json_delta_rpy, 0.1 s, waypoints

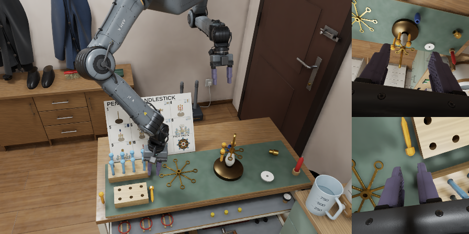R 152 -435 112, -2 -18 -98, -82 -56 12, 24. L 254 6 354, 27 -31 -91, 75 66 0, 60. Base. Camera 592 -1057 1016, -37 69 -63, 87 49 2

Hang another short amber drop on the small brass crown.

{"right": {"position": {"x": -6.7, "y": -1.8, "z": -50.8}, "rotation": {"roll": 10.6, "pitch": -1.4, "yaw": 1.9}, "grip": 0.34}, "left": {"position": {"x": -0.5, "y": -0.1, "z": 0.3}}, "base": {"forward": -0.4, "left": -0.5, "turn_left": 0.0}}
